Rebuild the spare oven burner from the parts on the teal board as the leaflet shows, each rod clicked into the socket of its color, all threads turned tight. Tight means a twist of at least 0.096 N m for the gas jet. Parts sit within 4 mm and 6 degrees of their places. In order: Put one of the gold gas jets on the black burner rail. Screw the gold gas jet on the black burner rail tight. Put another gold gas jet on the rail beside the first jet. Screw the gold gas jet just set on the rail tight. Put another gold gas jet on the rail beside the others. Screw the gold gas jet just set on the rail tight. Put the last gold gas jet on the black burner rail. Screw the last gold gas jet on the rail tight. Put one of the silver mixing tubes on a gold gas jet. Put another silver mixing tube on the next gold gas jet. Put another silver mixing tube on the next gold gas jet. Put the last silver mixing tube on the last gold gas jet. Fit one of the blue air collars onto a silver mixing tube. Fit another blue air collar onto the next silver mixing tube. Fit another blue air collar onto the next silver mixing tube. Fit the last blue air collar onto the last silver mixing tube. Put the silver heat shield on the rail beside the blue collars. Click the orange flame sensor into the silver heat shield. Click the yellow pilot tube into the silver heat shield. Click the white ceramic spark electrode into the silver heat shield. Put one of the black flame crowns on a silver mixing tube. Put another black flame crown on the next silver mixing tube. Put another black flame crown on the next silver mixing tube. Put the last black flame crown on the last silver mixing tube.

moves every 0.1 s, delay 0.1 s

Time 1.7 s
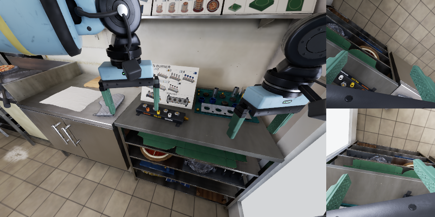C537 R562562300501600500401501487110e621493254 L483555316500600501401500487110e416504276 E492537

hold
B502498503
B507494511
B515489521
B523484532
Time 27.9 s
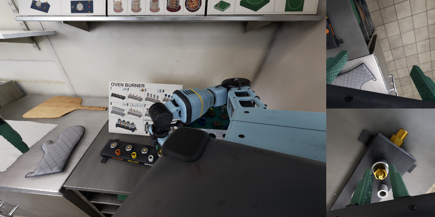C536 R500621329500600500573500432028e573557352 L423555272500600500442500418110e408505197 E445536

R500500500500447500500
R500500501500447501500
R500500501500447501500
R500500500500447500500e498498500
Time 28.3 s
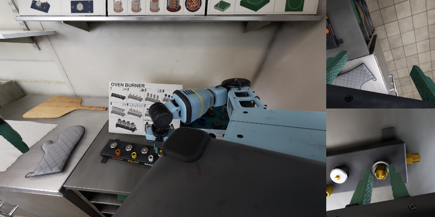C536 R500621329499600500600501505028e574557351 L423555272500600500442500418110e408505197 E445536

R500500500500447500500
R500500500500447500500
R500500500500447500500
R499499500500451501500
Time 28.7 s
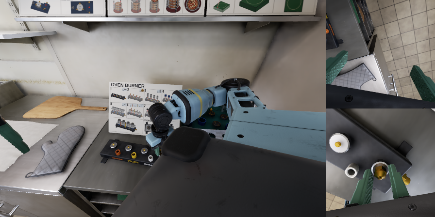C536 R500622329500600501565500576028e573557352 L423555272500600500442500418110e407505197 E445536

R500500500500469500500
hold
hold
R500500500500500500472
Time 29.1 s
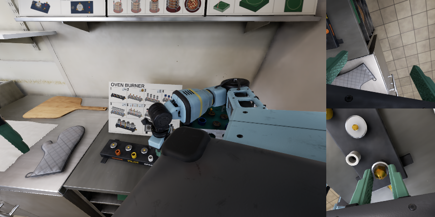C536 R500622329500600501542499591028e573558352 L423555272500600500442500418110e407505197 E445536

hold
hold
hold
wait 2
R500500501500523500500
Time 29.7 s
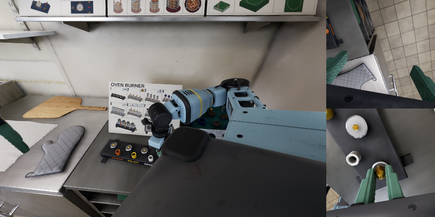C536 R500622329500600501542500591018e573558352 L423555272500600500442500418110e407505197 E445536

R500500501500545500500e499498500
R500500501500552500500
R500500501500553500500
R501500501500553500500
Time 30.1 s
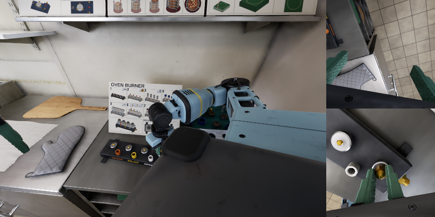C536 R500622329499600500588500548018e573557352 L423555272500600501442500418110e407505197 E445536

R500500501500554500500
R500500501500554499500
R500500501500553499500
R500500501500553499500e499498501
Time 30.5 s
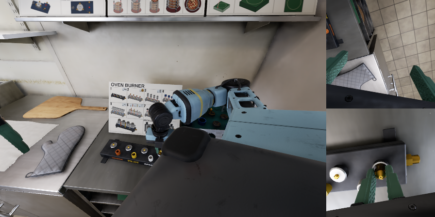C536 R500622329499600500595501470018e573558352 L423555272500600501442500418110e407505197 E445536

R500500501500553499500
R500500501500554499500
R500500501500554499500
R500500501500554499500
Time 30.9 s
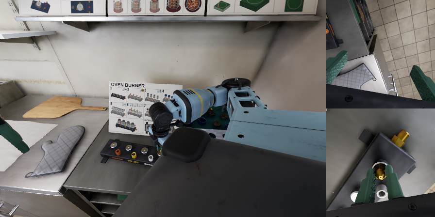C536 R500622329500600500544500410018e574557352 L423555272500600501442500418110e408505197 E445536

R500500501500553499500
R500500501500553499500
R500500501500553499500
R500500501501553499500e498497501
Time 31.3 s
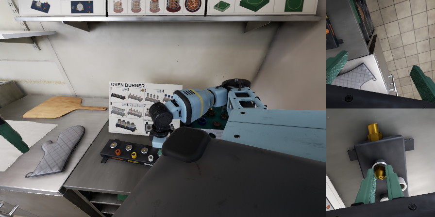C536 R500622329500600500466500406018e574558351 L423555272500600501442500418110e408505197 E445536

R500500501501553499500
R500500501500553500500
R500500501500554500500
R500500501500554499500
